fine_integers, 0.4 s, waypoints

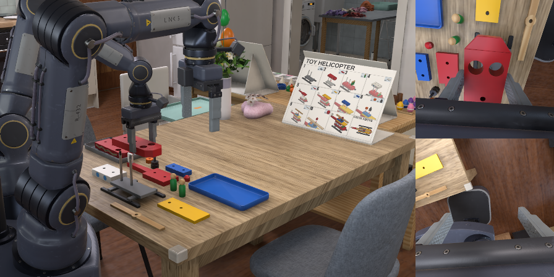R 385 -203 358, 0 0 -100, 0 -100 0, 110. L 428 223 160, 0 0 -100, -96 -27 0, 63. Base. Camera -161 -1186 693, 47 82 -32, 87 -50 0
38483,-20298,35759,31410,6,-33,11000,42833,22252,15962,-25007,18968,-11,6338,0,0,0

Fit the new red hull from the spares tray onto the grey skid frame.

38534,-20307,35740,31410,6,-18,11000,40649,21661,14362,-25006,18971,78,5252,43,83,-5
